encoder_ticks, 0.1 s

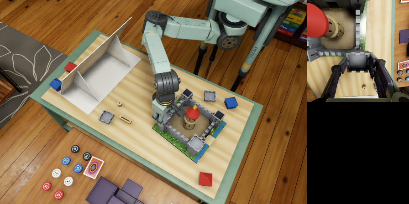R joints 50 105 -76 95 -73 102 -38, 729 -1 142, 0 0 -100, 100 -5 0, 53. Torso joints 601. Base. Camera 1064 208 985, -38 -29 -88, -61 79 0
2618,3242,1187,3134,1213,3210,1612,53,601,0,0,2048

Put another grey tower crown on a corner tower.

2619,3239,1183,3139,1210,3206,1620,42,601,0,0,2048
